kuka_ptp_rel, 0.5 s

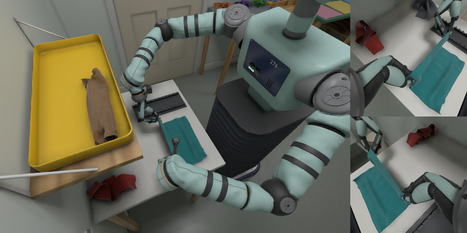R joints 74 49 -71 82 129 -76 55, 489 -94 86, -69 32 -65, 72 38 -58, 0, tips 13 33 105, 19 39 105, 6 40 106. L joints 55 35 -34 82 114 -110 71, 489 99 86, -69 -29 -66, -72 38 58, 0, tips 10 -36 104, 19 -39 105, 4 -41 107. Torso joints 227. Base. Camera 613 335 709, -26 -53 -80, -91 41 3

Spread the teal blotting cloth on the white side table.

R: PTP_REL {A1 -0.80, A2 -7.87, A3 1.04, A4 -15.40, A5 0.44, A6 -1.93, A7 -8.58}
R: GRIP(0.3)
L: PTP_REL {A1 2.47, A2 -5.80, A3 1.10, A4 -14.56, A5 -6.21, A6 3.67, A7 -12.07}
